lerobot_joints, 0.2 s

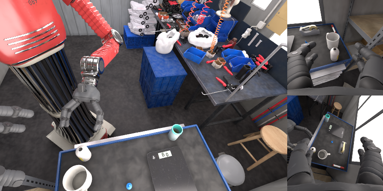R joints -20 146 0 105 20 26 162, 571 -295 414, 56 49 -67, 82 -43 37, 126, tips 18 -74 147, 18 74 147, -18 74 147, -18 -74 147. L joints 41 16 -62 103 -143 44 -81, 497 -161 175, 42 -79 -44, -88 -47 2, 100, tips 18 59 147, 18 -57 147, -18 -58 147, -18 58 147. Torso joints 651. Camera 761 -262 657, -24 57 -78, 85 51 11
{"right_j1.pos": -19.5, "right_j2.pos": 145.5, "right_j3.pos": 0.1, "right_j4.pos": 105.1, "right_j5.pos": 20.0, "right_j6.pos": 26.5, "right_j7.pos": 162.1, "right_grip.pos": 100, "right_thumb_x.pos": 18.4, "right_thumb_y.pos": -73.8, "right_thumb_z.pos": 146.7, "right_index_x.pos": 18.4, "right_index_y.pos": 73.6, "right_index_z.pos": 146.7, "right_middle_x.pos": -18.4, "right_middle_y.pos": 73.6, "right_middle_z.pos": 146.7, "right_ring_x.pos": -18.4, "right_ring_y.pos": -73.6, "right_ring_z.pos": 146.7, "left_j1.pos": 40.8, "left_j2.pos": 15.9, "left_j3.pos": -61.6, "left_j4.pos": 103.5, "left_j5.pos": -142.8, "left_j6.pos": 43.6, "left_j7.pos": -80.7, "left_grip.pos": 79, "left_thumb_x.pos": 18.2, "left_thumb_y.pos": 58.5, "left_thumb_z.pos": 146.8, "left_index_x.pos": 18.4, "left_index_y.pos": -57.2, "left_index_z.pos": 147.0, "left_middle_x.pos": -18.4, "left_middle_y.pos": -58.0, "left_middle_z.pos": 147.0, "left_ring_x.pos": -18.4, "left_ring_y.pos": 57.8, "left_ring_z.pos": 147.1, "t1.pos": 650.6}

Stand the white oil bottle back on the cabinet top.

{"right_j1.pos": -19.5, "right_j2.pos": 145.5, "right_j3.pos": 0.1, "right_j4.pos": 105.1, "right_j5.pos": 20.0, "right_j6.pos": 26.5, "right_j7.pos": 162.1, "right_grip.pos": 100, "right_thumb_x.pos": 18.4, "right_thumb_y.pos": -73.8, "right_thumb_z.pos": 146.7, "right_index_x.pos": 18.4, "right_index_y.pos": 73.6, "right_index_z.pos": 146.7, "right_middle_x.pos": -18.4, "right_middle_y.pos": 73.6, "right_middle_z.pos": 146.7, "right_ring_x.pos": -18.4, "right_ring_y.pos": -73.6, "right_ring_z.pos": 146.7, "left_j1.pos": 41.6, "left_j2.pos": 17.0, "left_j3.pos": -60.8, "left_j4.pos": 106.1, "left_j5.pos": -142.0, "left_j6.pos": 45.7, "left_j7.pos": -79.8, "left_grip.pos": 79, "left_thumb_x.pos": 18.2, "left_thumb_y.pos": 58.4, "left_thumb_z.pos": 146.9, "left_index_x.pos": 18.4, "left_index_y.pos": -57.6, "left_index_z.pos": 147.0, "left_middle_x.pos": -18.4, "left_middle_y.pos": -58.4, "left_middle_z.pos": 146.9, "left_ring_x.pos": -18.4, "left_ring_y.pos": 58.2, "left_ring_z.pos": 147.0, "t1.pos": 650.6}
